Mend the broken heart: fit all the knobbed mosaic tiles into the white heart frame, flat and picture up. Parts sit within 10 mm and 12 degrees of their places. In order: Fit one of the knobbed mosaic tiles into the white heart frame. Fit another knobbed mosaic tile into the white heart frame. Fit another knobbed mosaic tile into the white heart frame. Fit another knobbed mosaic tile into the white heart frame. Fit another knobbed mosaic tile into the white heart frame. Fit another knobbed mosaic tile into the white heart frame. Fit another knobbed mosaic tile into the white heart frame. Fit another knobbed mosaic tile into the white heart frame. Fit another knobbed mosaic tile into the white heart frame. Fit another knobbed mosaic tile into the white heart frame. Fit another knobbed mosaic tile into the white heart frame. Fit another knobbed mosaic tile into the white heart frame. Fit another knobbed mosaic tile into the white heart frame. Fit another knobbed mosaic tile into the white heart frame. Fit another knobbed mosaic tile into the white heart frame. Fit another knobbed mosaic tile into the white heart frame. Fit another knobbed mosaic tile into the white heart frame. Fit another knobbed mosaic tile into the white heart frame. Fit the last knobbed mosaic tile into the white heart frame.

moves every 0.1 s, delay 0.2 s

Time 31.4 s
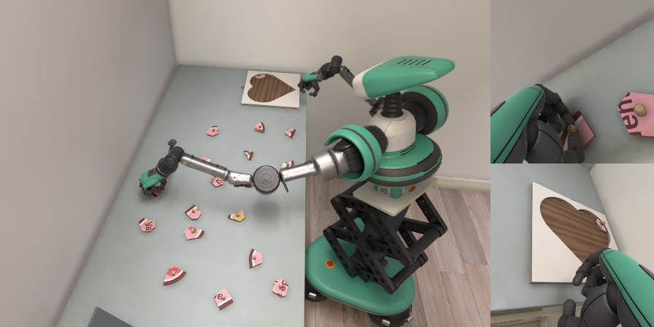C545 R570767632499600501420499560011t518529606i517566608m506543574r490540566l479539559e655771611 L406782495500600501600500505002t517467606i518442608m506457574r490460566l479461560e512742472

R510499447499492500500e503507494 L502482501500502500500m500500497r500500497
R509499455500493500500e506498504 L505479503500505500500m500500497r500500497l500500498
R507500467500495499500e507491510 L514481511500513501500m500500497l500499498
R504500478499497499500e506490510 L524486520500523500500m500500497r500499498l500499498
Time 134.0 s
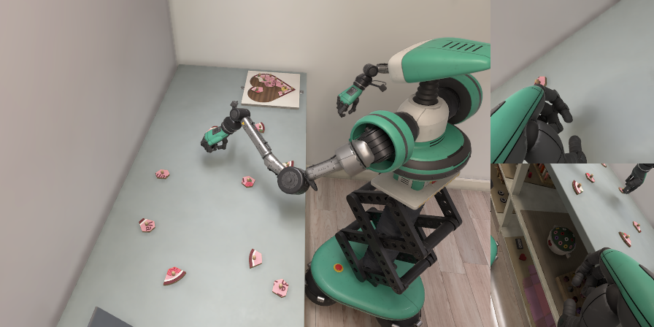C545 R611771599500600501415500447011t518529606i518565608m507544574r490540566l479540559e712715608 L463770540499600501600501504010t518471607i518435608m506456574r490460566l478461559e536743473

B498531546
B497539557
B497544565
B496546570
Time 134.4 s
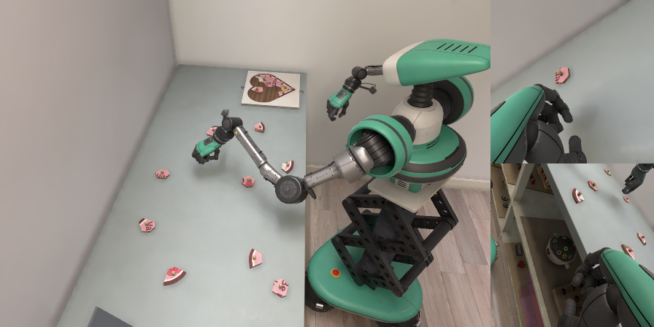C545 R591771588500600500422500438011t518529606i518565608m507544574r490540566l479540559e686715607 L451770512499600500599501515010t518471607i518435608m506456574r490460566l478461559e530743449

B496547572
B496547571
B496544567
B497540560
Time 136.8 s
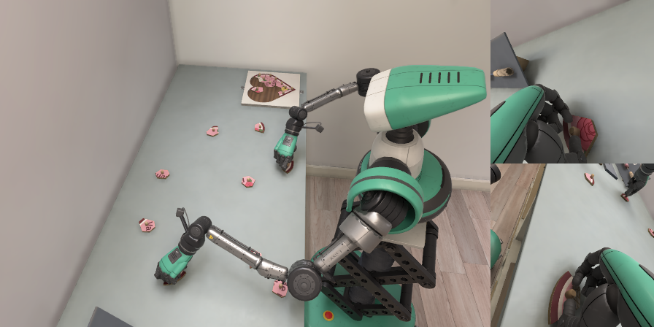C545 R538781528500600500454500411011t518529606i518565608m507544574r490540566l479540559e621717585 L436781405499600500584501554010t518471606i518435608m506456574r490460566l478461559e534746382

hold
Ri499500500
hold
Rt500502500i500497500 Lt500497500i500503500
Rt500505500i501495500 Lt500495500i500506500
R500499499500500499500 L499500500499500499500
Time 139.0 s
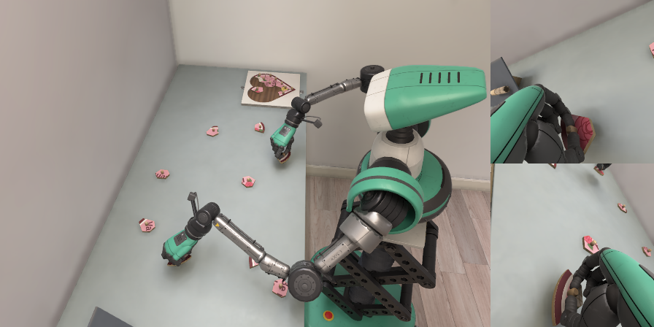C545 R530771535501600500420500440002t517534606i519557608m507544566r490541560l478541554e623713586 L443771421499600500596501529001t518466606i518443608m507456567r490459560l479460554e535746381

R472500524500547501500 L523500556500529500500
R472500525500547501500 L523500556500529500500
R472500525500547500500 L523500556501528500500
R472500524501547500500e461509489 L523500556501528500500
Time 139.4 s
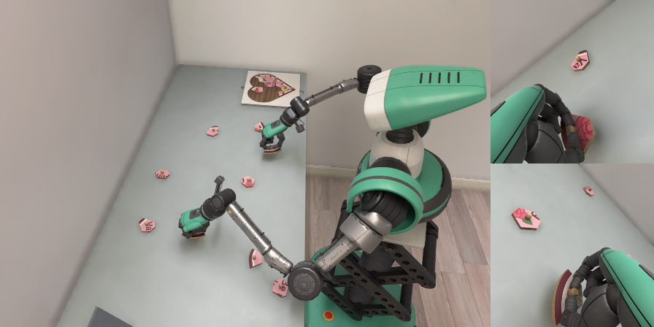C545 R518771545500600498400500506002t517534606i519557608m507544566r490541560l478541554e616716585 L453771445499600500599501486001t518466606i518443608m507456567r490459560l479460554e535749385

R473500524501547500500e456507485 L522499556501528500500
R473500524500547500500e454507480 L522500556500528499500
R473500524500547499500e452507475 L523500556500528499500
R473500523501546499500e451505470 L523499556501529500500
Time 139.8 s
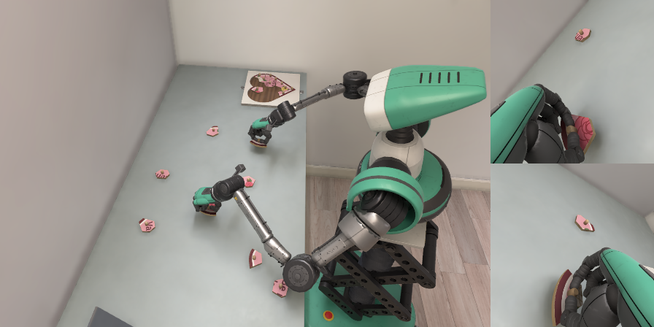C545 R508771555499600499422500563002t517534606i519557608m507544566r490541560l478541554e603718581 L462771467499600501587501451001t518466606i518443608m507456567r490459560l479460554e533749391

R476501520501542499500e455503468 L523500555501529500500
R480501518500537499500e461500468 L522499555501528500500
R486500513500527499500 L523499556501528500500
R492500508501517500500 L523500555501527500500
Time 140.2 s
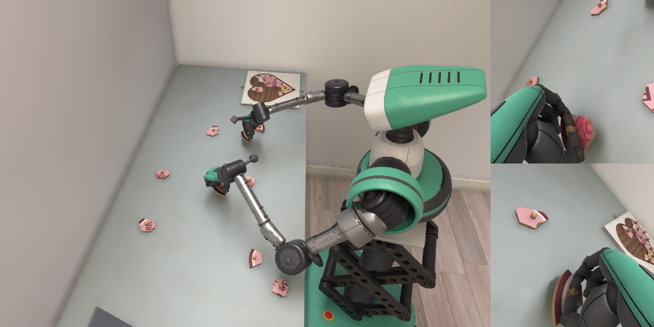C545 R496771565499600499478501598002t517534606i519557608m507544566r490541560l478541554e583721569 L473771491500600500558500419001t518466606i518443608m507456567r490459560l479460554e529748404

R496500504501509500500 L521500550501525500500
Rt501503499r500501499 L518500543501522500500
L514501532500516500500
L509502522500511500500
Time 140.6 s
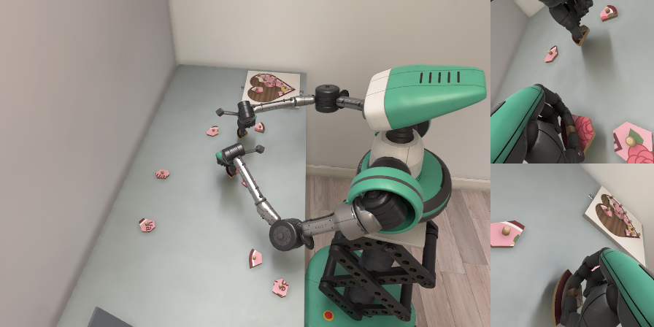C545 R492771569499600500508500600002t517534606i519557608m507544566r490541560l478541554e574720560 L483771517500600501517501401001t518466606i518443608m507456567r490459560l479460554e526743425

L505502513501507500500
L503502506
L502501502
L500500500500500500500
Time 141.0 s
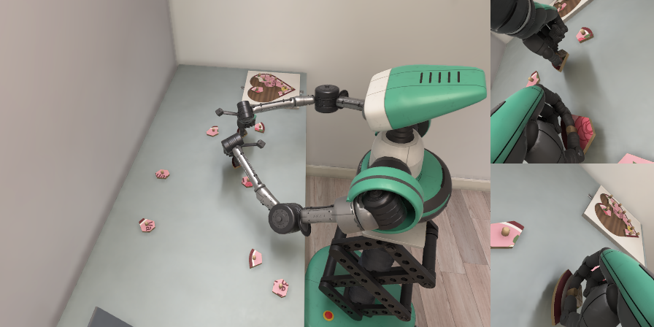C545 R492771569499600500508500600002t518534606i519557608m507544566r490542559l478541554e574720560 L487772526500600501501501400001t518466606i518443608m507456567r490459560l479460554e527741431

L500499500
hold
hold
Re501509498
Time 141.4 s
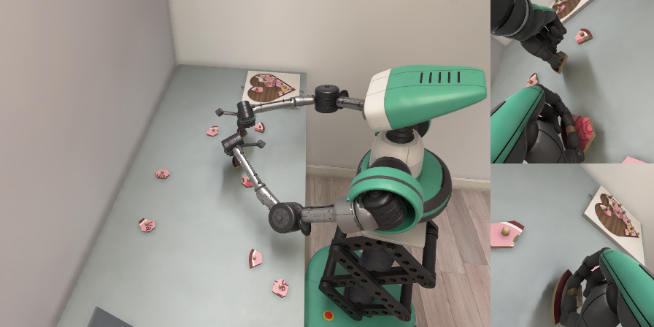C545 R492771569499600500508500600002t518534606i519557608m507544566r490542559l478541554e574720560 L487772526500600501501501400001t518466606i518443608m507456567r490459560l479460554e527741432

Re501518494
Re501522491
Re501521490
Re501520489
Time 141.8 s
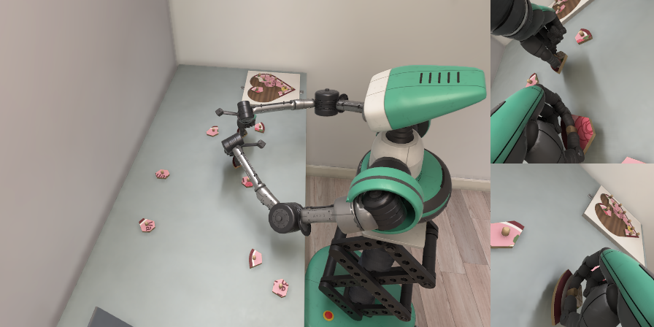C545 R492771569499600500508500600002t518534606i519557608m507544566r490542559l478541554e574724559 L487772526501600501501501400001t518466606i518443608m507456567r490459560l479460554e527741432

R500500500e500519487
Re500519485
Re500518484
R501500500e500513487
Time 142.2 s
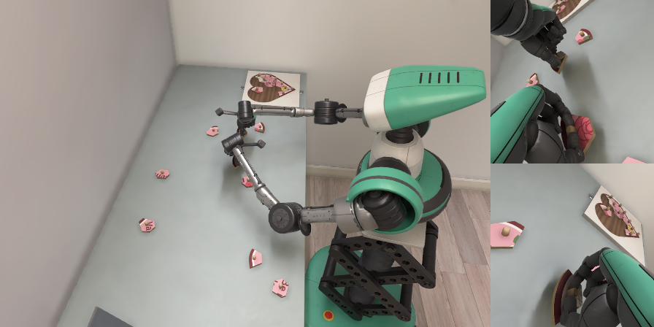C545 R491771569499600500508500600002t518534606i519557608m507544566r490542559l478541554e574733554 L487772526500600501501501400001t518466606i518443608m507456567r490459560l479460554e526741432

R501500500e500506493
hold
hold
hold
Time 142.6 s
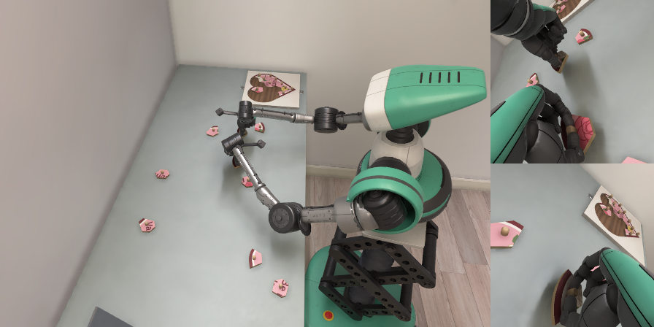C545 R492771569499600500508500600002t518534606i519557608m507544566r490542559l478541554e574738549 L487772526500600501501501400001t518466606i518443608m507456567r490459560l479460554e527741432

B501498500
B502492500
B504483500
B506475500
B508468500
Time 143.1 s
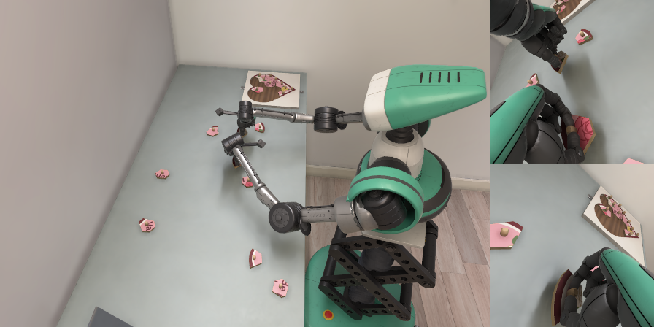C545 R492771570499600500508500600002t518534606i519557608m507544566r490542559l478541554e575738551 L487772527501600502501502400001t518466606i518443608m507456567r490459560l479460554e527741433

B509462500
B511456500
B512450499
B513444499
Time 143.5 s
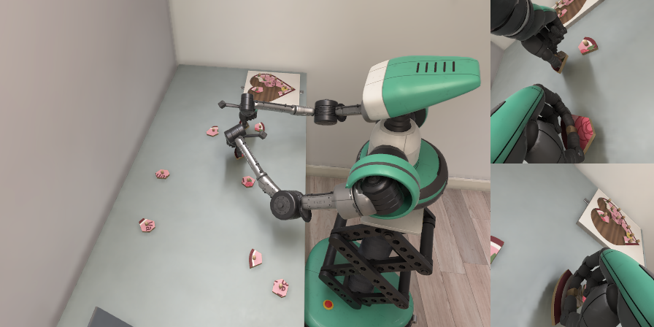C545 R494771587499600500508500600002t518534606i519557608m507544566r490542559l478541554e577738569 L490772544501600501501501400001t518466606i518443608m507456567r490459560l479460554e530741452

B514440500
B516437500
B516435499
Lt501498499r500499499 B516433499
